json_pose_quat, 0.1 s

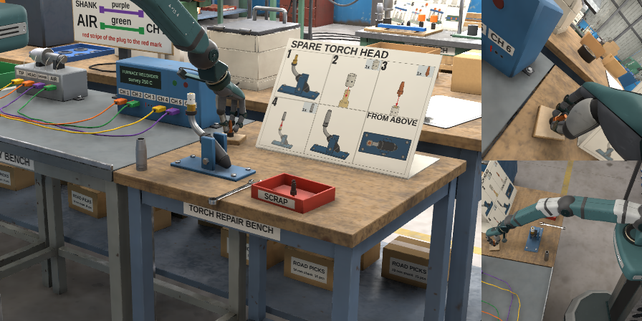R 751 -232 39, -2 1 -100, 94 -34 -2, 8, tips 15 34 124, 24 56 126, 6 59 125. Base. Camera -1071 -1066 582, 87 38 -30, 40 -91 1
{"arm": {"position": [0.751, -0.232, 0.039], "rotation": [0.008, -0.817, -0.577, 0.007], "gripper": 0.008, "thumb": [0.015, 0.034, 0.124], "index": [0.024, 0.056, 0.126], "middle": [0.006, 0.059, 0.125]}, "base": [0.000, 0.000, 0.000]}

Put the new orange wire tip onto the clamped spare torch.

{"arm": {"gripper": 0.000, "thumb": [0.016, 0.044, 0.122], "index": [0.024, 0.055, 0.125], "middle": [0.006, 0.054, 0.124]}}
